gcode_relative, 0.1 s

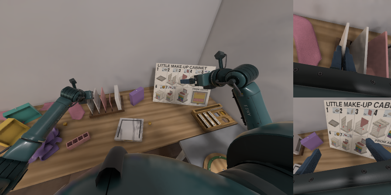R 463 -361 302, 82 7 -56, 8 -100 -1, 110. L 663 234 134, 69 4 -72, 1 -100 -5, 6. Base. Head -15 44. Camera 109 -21 585, 69 -19 -69, -26 -97 0

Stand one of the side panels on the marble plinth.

T2 G91 G1 X-0.8 Y0.7 Z9.5 A0.0 B0.0 C0.0 S0.0
